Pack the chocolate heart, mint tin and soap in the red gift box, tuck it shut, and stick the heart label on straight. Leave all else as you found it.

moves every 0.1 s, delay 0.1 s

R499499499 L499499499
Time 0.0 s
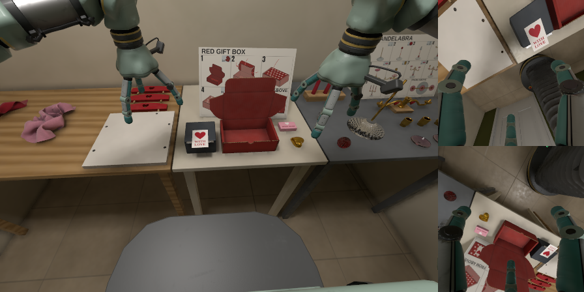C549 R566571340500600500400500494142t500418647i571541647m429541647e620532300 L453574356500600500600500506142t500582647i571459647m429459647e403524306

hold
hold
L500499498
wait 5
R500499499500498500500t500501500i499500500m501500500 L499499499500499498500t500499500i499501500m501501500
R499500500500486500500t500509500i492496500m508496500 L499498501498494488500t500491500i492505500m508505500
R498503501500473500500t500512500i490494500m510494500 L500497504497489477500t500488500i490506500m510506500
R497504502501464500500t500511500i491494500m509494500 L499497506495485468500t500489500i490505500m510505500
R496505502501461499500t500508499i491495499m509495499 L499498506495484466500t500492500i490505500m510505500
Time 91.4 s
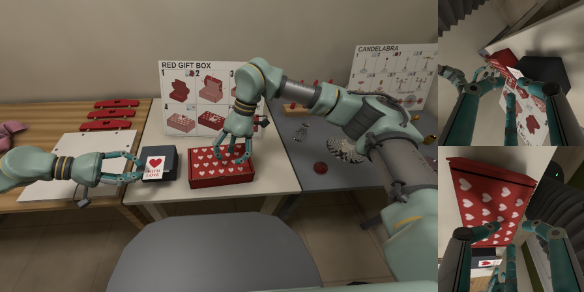C549 R511610337477594473486469406045t500471647i526515647m472516646e586564324 L438615322586544527454589502026t500521647i518490647m481489647e360572245

R514489514485515508500t500505500i495497500m504498500 L494514496
R514489513485515509500t500505500i495497500m504498500
R515489513486515509500t500505500i495497500m504497500
R515489512485514509500t500505500i495497500m504497500 L501498498500500500500
R514488512485514508500t500505500i495497500m504497500
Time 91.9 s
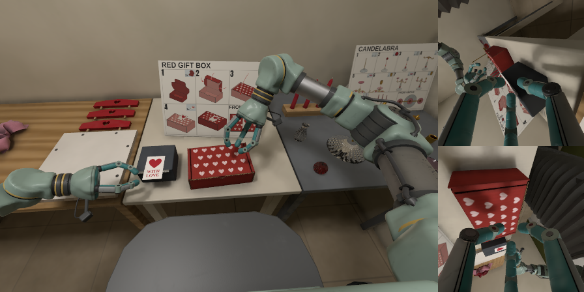C549 R516605343458581460471446421030t500479647i519511647m478513647e592568320 L435621320587537532465593488026t500521647i518490647m481489647e359574240

R514489512485514508500t500505500i495497500m504498500
R512490511488513508500t500505500i495497499m504498500
R509494507492508505500t500505500i495497499m504498500
R504496502t500505500i495497500m504498500
Rt500504500m504498500
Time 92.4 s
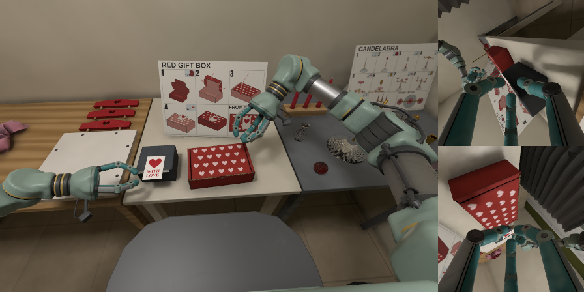C549 R520601348442568455465429438015t500487647i512507646m483510647e596571318 L435621320587537532465593488026t500521647i518490647m481489647e359574240

Rm504498500
Rm504497500
Rm504497500 L505498501
Rm503498500 L513498504500501500500
Rm503498500 L522497507
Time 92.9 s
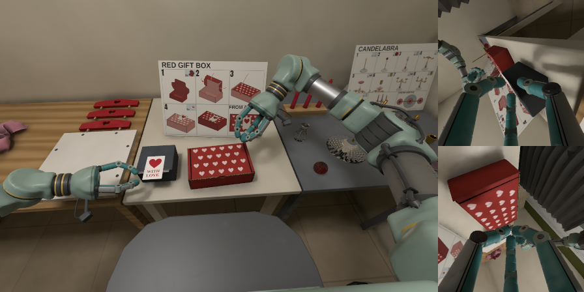C549 R520601348442568455465429438006t500490647i509505647m489506647e596571318 L436621320587537532465593488026t500521647i518490647m481489647e359574240

L526497508
L526498507
Rm501500500 L522500506
L516500504
L509500502
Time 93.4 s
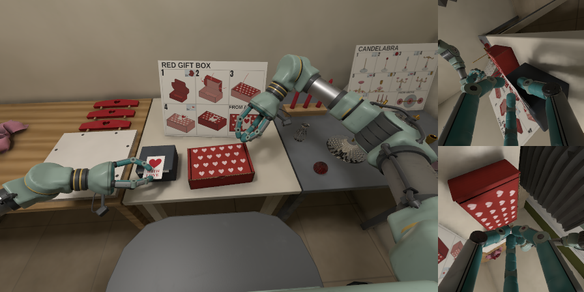C549 R520601348442568455465429438004t500490647i509505647m491505647e595571318 L446621324588537531465593488026t500521647i518490647m481489647e361579245

L504499500
hold
Lt500494500i495503500m505503500
hold
Lt500494500i495503500m505503500
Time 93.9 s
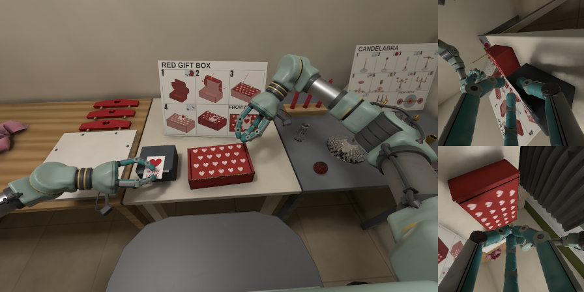C549 R520601348442568455465429438004t500490647i509505647m491505647e596571318 L447621324588537531465593488022t500518647i516491647m483490647e362581247

Lt500494500i495503500m505503500
Lt500494500i495503500m505503500
Lt500494500i495503500m505503500
Lt500494499i494503499m503502499
Lt500493499i494504499m501501499
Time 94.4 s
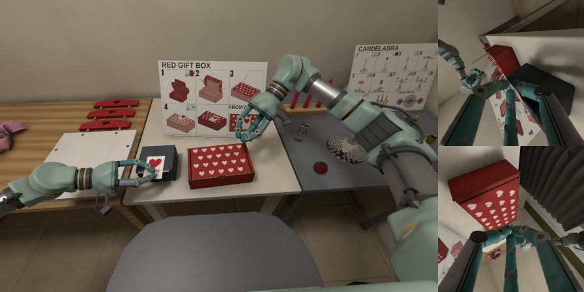C549 R520601348442568455465429438004t500490647i509505647m491505647e596571318 L447621324588537531465593488007t500510648i509494648m489493648e362580247

Lt500495498i495504497m505504497
Lt500492496i491507494m509507495
Lt500489493i488510490m513509492
hold
Lt500488494i489510492m512509493
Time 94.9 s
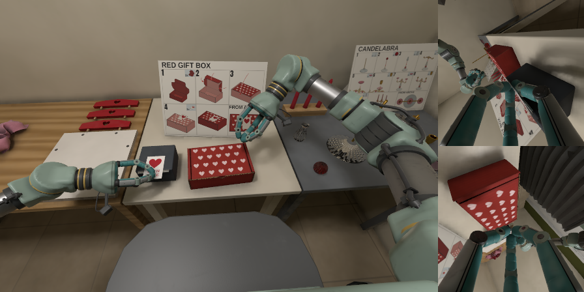C549 R520601348442568455465429438004t500490647i509505647m491505647e596571318 L447621324588537531465593488002t500509647i505494646m493494646e362580247

hold
hold
hold
L501494496t500489494
L501487492
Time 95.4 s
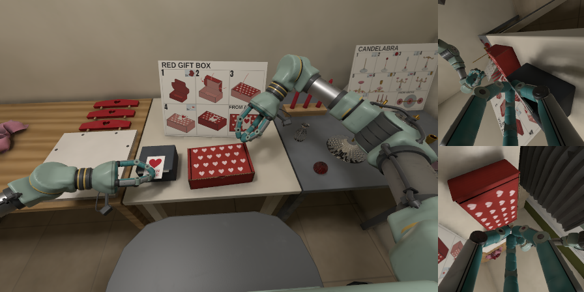C549 R520601348442568455465429438004t500490647i509505647m491505647e596571318 L447620324588537531465593488000t500508647i505494646m494494646e362581247

L502476488
L505469488499500500500
L517469494497499498500
L532475503495499495500
L546482510493498492500
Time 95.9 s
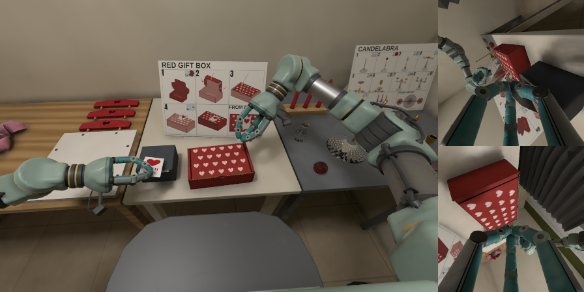C549 R520601348442568455465429438004t500490647i509505647m491505647e596571318 L450610321588537531466593486000t500507647i505496646m494496646e360575245

L553487514492497491500
L556492514492497491500
L557496514492497491500
L557500513492497491500
L558503512493496491500
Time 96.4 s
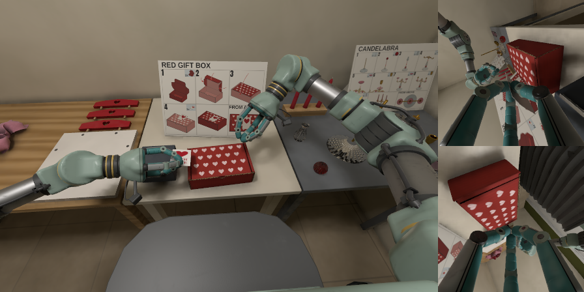C549 R520601348442568455465429438004t500490647i509505647m491505647e595571318 L474606327591528530480594474000t500507647i505496646m494496646e367583260

L558505511493496492500
L558505511493497492500e537525540
L555505510493498493500e546550523
L552505509493498493500e556571505
L538504507494497495500e549563496
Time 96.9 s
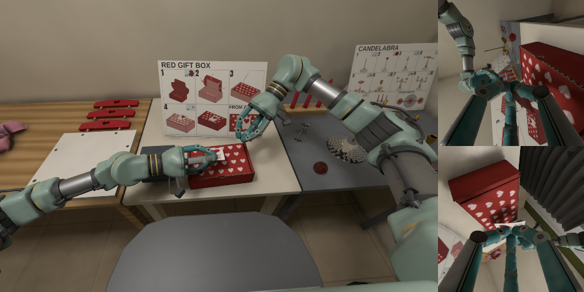C549 R520601348442568455465429438004t500490647i509505647m491505647e595571318 L499608333593520531492593463000t500507647i505496646m494496646e381594278

L520501504e530535496
hold
hold
L500499499
hold
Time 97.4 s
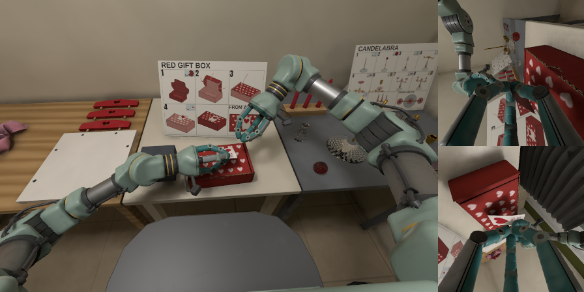C549 R520601348442568455465429438004t500490647i509505647m491505647e595571318 L506610335593518532497591459000t500507647i505496646m494496646e394611277

L500502500496500499500
L499507501489499499500e508511495
R493505501 L498511503482499498500e516520491
R482516505 L498512503479498498500e523527488
R472526507 L498510504479499498500e526526490
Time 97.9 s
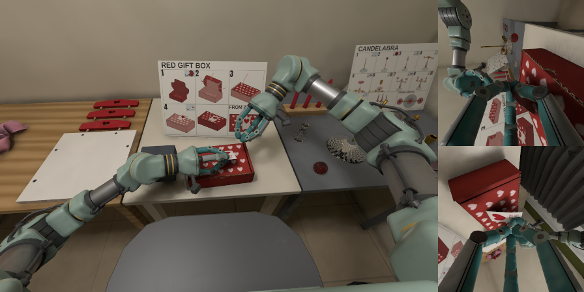C549 R519602348442568455466429438004t500490647i509505647m491505647e595571318 L506613336593521530498585447000t500507647i505496646m494496646e396614275

R468531508 L498507503479499498500e530526492
R470529504 L499504504479500498500e534525493
R474527500 L499502503479500497500e537524494
R482521496 L500501502484500498500e531518497
R491517495
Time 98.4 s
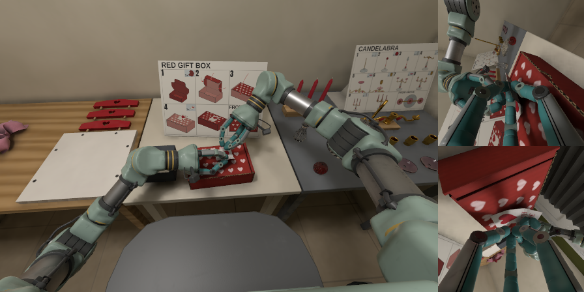C549 R506615350442568454466429438004t500490647i509505647m491505647e584578321 L505616337594526523502563422000t500507647i505496646m494496646e409625271

R498511495
R500507497
R500505499 L500498499500500500500
R500504499
L500499499
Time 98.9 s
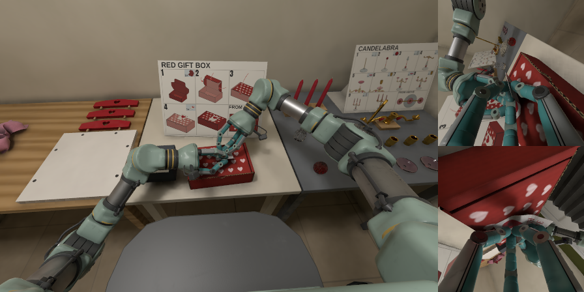C549 R505620350442568455466429438003t500491646i509505647m491505647e582581320 L505616337594527522502559419000t500507647i505496646m494496646e413627271

R500503498
Rt500497502
Rt500496502
Rt500494503
hold
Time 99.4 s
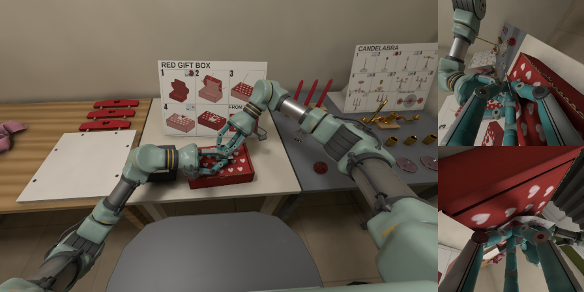C549 R505620350442568455466429438002t500494645i509505647m491505647e582581320 L505616337594527522502559419000t500507647i505496646m494496646e413627271

Rt500493504
Rt500492504
Rt500491504
hold
Rt500490504 L500498500
hold
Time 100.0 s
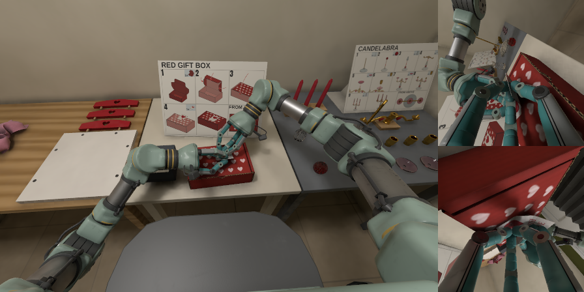C549 R505620350442568455466429438002t500493646i509505647m491505647e582581321 L505616337594527522502559419000t500507647i505496646m494496646e413627271

Rt500489504
Rt500489504
Rt500488504
hold
Rt500488505 L500499500t500493496i492506495m508505495
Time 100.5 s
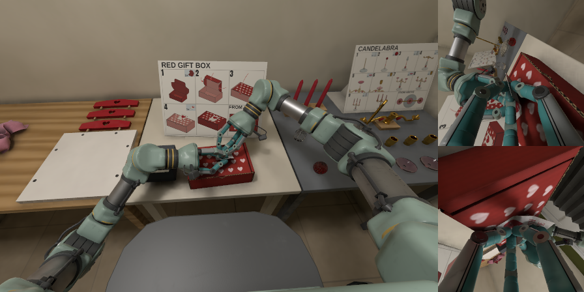C549 R505620350442568455466429438003t500492645i509505647m491505647e582581321 L505616338594527522502559419000t500507647i505496646m494496646e413627271

R500504499t500488505 L499497502t500498499i498502499m502502499
R500505499 L499496503t500501500i501500500m499500500
Rt500488505 L499494505t500502500i502499500m498499500
R500506499 L499495505t500503500i503498500m497498500
Rt500486506 L499495505t500505500i504498500m496497500
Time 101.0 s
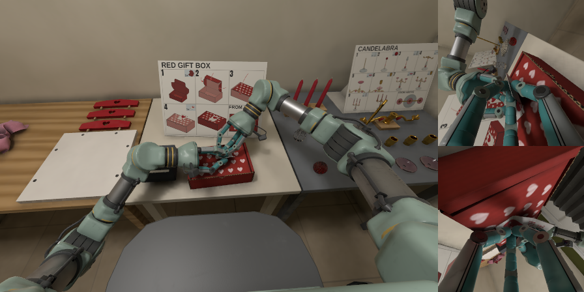C549 R505620350442568455466429438003t500492645i509505647m491505647e582581321 L505615339594527522502559419002t500509647i507495646m492495646e413627272

L499495504t500506499i505497500m496497500
R500505498t500484507 L500494502t500505499m496498500
L500494499t500504499i503499500e506502501
Rt500483507
Rt500482506 Lt500500499
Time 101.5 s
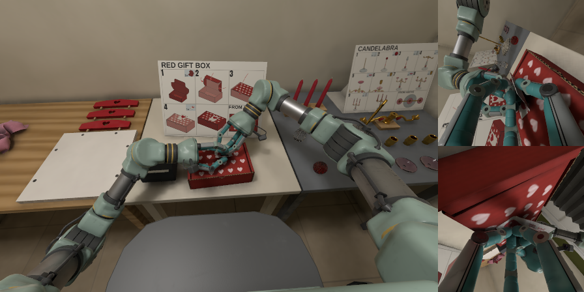C549 R505620350442568455466429438002t500493645i509505647m491505647e582581321 L505613341594527522502559419016t500518647i512492646m487492646e414626274

L500496497t500498499i501500500
Rt500481507
Rt500480507 L500496497t500497499
L500496497t500497499
Rt500479507 L500496497e504501499
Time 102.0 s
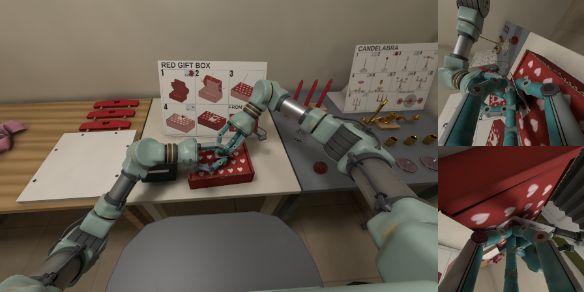C549 R505620350442568455466429438003t500493645i509505647m491505647e582581320 L505613340594527522502559419016t500518646i513492646m487492646e415627273

L500496497t500497500m500500501e504502499
Rt500479507 L500496497
Rt500479507
L500496497t500498500
Rt500478507
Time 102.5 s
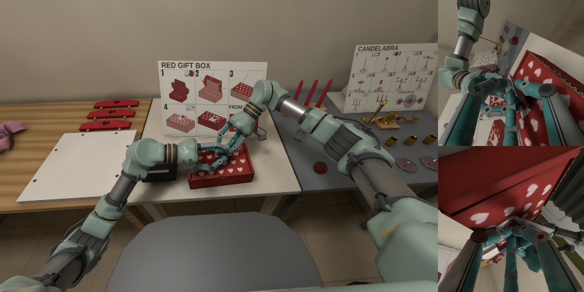C549 R505620350442568455466429438003t500492645i509505647m491505647e582581321 L505613340594527522502559419015t500515647i513492646m487492647e416627273

hold
L501496497
hold
Lt500500499e504502500
hold
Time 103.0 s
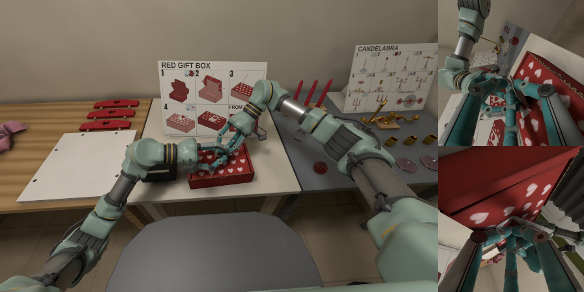C549 R505620350442568454466429438003t500491646i509505647m491505647e582581321 L505612340594527522502559419014t500514647i513492646m487492647e416627273

L501497497
Rt500478507 L500496497
hold
hold
L500496497
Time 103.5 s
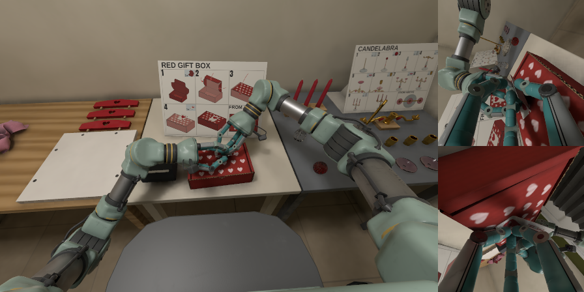C549 R505620350442567454466429438003t500491646i509505647m491505647e582581321 L505612340594527522502559419015t500516647i513492646m487492647e417628273

Le504502500
L501496497
L501496497
L500496497
L500497498t500501500e505502499
L500496497e508503498
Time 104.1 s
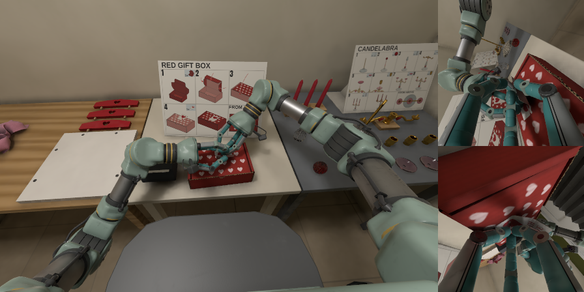C549 R505620350442568455466429438004t500491646i509505647m491505647e582581321 L505611339594527522502559419015t500515646i513492646m487492647e418628273

L501493495e512505498
L497489493e512506497
L482486491e506506494
L469485491e493502492
L472489493
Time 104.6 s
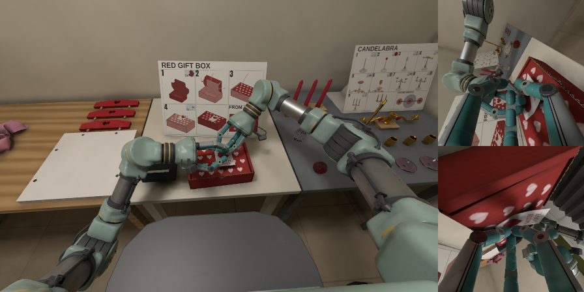C549 R505620350442567455466429438004t500491646i509505647m491505647e582581321 L503608337594527522502559419015t500516646i513492646m487492647e422631271

hold
hold
hold
hold
R500506499 L497499499
